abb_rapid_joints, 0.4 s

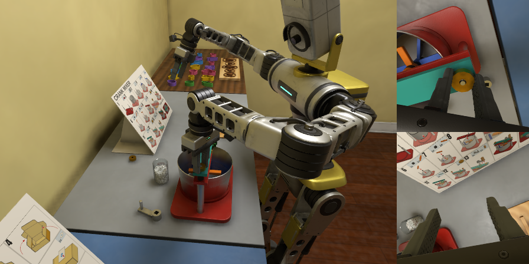R joints 98 85 -72 115 -89 94 -115, 406 -391 299, 38 1 -93, -53 -81 -23, 64. L joints 103 36 -97 106 -80 88 -164, 420 120 203, 1 -1 -100, 79 61 0, 27. Torso joints 469. Base. Camera 567 745 705, -19 -84 -52, -98 22 0
T_ROB_R: MoveAbsJ [97.9,84.9,-72.0,114.5,-88.9,93.6,-115.0], vmax, fine, tool0;
T_ROB_R: g_MoveTo 63.7;
T_ROB_L: MoveAbsJ [103.1,36.4,-96.8,105.9,-79.7,87.6,-163.9], vmax, fine, tool0;
T_ROB_L: g_MoveTo 26.9;
Set_torso [468.9];
Set_base [0.0,0.0,0.0];

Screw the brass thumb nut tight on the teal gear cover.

T_ROB_L: MoveAbsJ [105.1,36.2,-99.2,106.0,-78.8,86.1,-127.6], vmax, fine, tool0;
T_ROB_L: g_MoveTo 38.9;
